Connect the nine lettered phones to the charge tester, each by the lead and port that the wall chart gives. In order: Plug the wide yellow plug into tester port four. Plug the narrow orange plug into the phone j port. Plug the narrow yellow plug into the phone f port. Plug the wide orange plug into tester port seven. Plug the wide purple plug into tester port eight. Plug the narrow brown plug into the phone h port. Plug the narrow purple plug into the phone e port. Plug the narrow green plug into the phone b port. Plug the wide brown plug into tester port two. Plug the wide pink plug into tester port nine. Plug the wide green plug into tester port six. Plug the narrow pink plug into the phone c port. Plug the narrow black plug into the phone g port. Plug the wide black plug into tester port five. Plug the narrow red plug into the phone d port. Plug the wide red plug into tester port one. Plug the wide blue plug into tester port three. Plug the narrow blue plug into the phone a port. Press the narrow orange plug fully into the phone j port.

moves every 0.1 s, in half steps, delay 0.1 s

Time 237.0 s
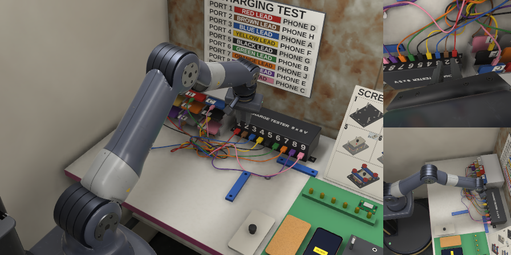C537 R535712545501596527403495523019e487617469

R409484498496436512500
R410496496495436509500
R416504497493438509500
R418510495491438509500
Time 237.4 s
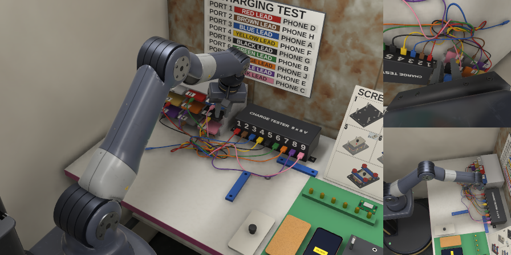C537 R516709545483597519404488475019e482616471

R422514494491438507500
R422514494491438507500
R422512492491440505500
R422514492490440503500
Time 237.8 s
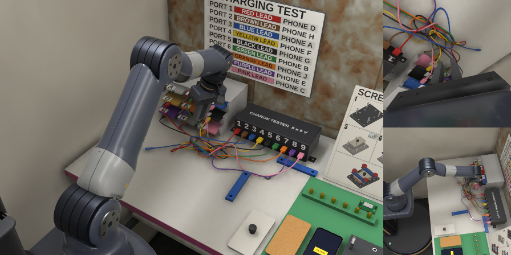C537 R498712544473596501426480435019e477618477

R420516492488438502500
R422516494490440503500
R420518496490440501500
R416524495488438498500
